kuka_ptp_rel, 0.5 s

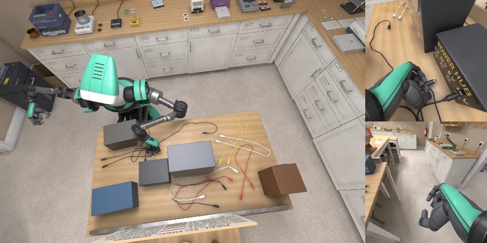R joints 142 130 -56 130 112 -99 47, 275 -427 180, 30 41 -86, 84 -54 3, 14, tips 17 26 106, 17 68 108, 6 43 74, -10 40 66, -21 40 59. L joints 101 60 -65 126 64 -115 157, 536 241 28, 48 -25 -84, 1 -96 29, 1, tips 17 -35 106, 18 -57 108, 6 -45 62, -10 -43 55, -23 -42 50. Torso joints 97. Base. Camera 837 471 1110, -43 0 -90, 11 99 -5

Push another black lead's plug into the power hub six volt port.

R: PTP_REL {A1 -5.29, A2 -11.90, A3 1.12, A4 6.22, A5 0.68, A6 10.97, A7 12.80}
L: GRIP(0.0)
